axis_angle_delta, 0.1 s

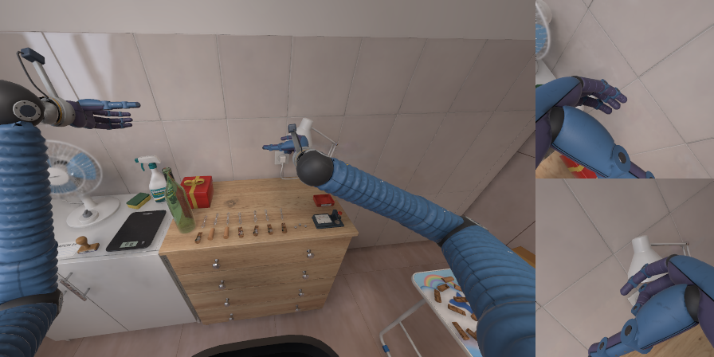R 676 -108 358, 76 62 -22, 64 -77 5, 49, tips 15 -5 145, 15 86 142, 6 34 81, -9 32 71. L 705 338 468, 65 -74 -17, -64 -66 39, 116, tips 15 27 139, 23 -111 142, 6 -111 142, -11 -112 137. Camera 95 -10 605, 82 -10 -56, -12 -99 0

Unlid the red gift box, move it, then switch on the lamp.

right position: 1.5 4.3 -2.9; rotation: -0.66 0.16 0.74 6.8; gripper: 4.2; thumb: 0.0 0.2 -0.3; index: 0.0 -1.1 0.0; middle: 0.0 0.0 0.1; ring: 0.0 0.0 0.0
left position: 0.0 0.0 0.0
